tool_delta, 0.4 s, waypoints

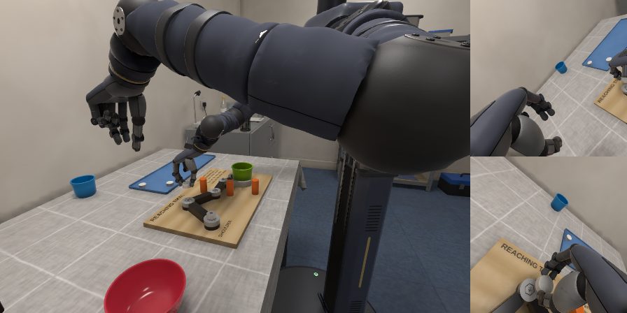R -174 334 719, 0 100 0, -92 0 39, 24, tips 15 26 124, 24 64 125, 5 66 126, -10 43 56, -22 42 51. L -211 111 439, -11 99 9, 78 14 -62, 35, tips 15 -21 125, 24 -72 126, 6 -72 126, -10 -40 66, -21 -39 60. Base. Camera 1185, -1 32 95, 100 2 0

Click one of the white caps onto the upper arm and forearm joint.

R501500546500500500485t501518495i498491498m500490496r500500500l501499500 L500500500t500501500i500500500m500500500r500499500l500500500 B500500500
